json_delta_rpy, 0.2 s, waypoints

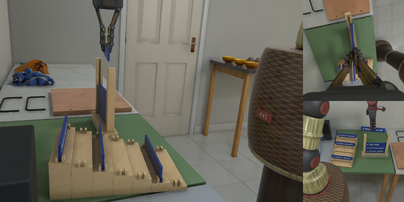R 604 -318 1119, -1 -11 -99, -100 6 0, 4. Camera 731 587 1207, -30 -91 -28, -95 29 7

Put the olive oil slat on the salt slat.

{"arm": {"position": {"x": 1.1, "y": -32.7, "z": -3.0}, "rotation": {"roll": -0.5, "pitch": -0.1, "yaw": 7.1}, "grip": 0.00}}
